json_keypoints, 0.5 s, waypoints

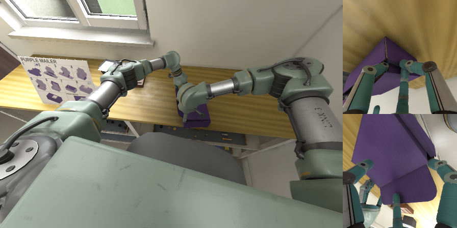R 461 29 123, 39 3 -92, -51 84 -19, 113, tips 0 -67 147, 60 35 146, -54 20 147. L 627 63 77, 1 -41 -91, 100 7 -2, 10, tips 0 8 142, 3 -17 142, -12 6 140. Base. Head 15 59. Camera 91 20 666, 49 13 -86, 26 -97 0
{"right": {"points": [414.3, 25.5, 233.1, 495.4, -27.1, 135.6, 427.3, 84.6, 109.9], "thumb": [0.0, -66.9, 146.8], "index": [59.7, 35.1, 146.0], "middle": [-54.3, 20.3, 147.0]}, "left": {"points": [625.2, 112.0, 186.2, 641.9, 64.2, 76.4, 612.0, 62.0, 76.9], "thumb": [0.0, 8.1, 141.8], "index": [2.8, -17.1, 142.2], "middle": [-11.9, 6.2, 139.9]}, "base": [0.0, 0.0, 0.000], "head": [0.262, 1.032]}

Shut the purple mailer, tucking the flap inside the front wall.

{"right": {"points": [410.3, 17.6, 237.7, 496.6, -40.5, 140.9, 413.7, 83.8, 112.1], "thumb": [0.0, -67.0, 146.8], "index": [56.6, 32.3, 147.3], "middle": [-65.1, 63.0, 138.4]}, "left": {"points": [618.7, 100.0, 174.1, 632.1, 58.6, 61.8, 612.1, 56.2, 62.1], "thumb": [0.0, 12.7, 143.9], "index": [7.3, -4.1, 142.6], "middle": [-7.9, -4.8, 142.9]}, "head": [0.259, 1.032]}
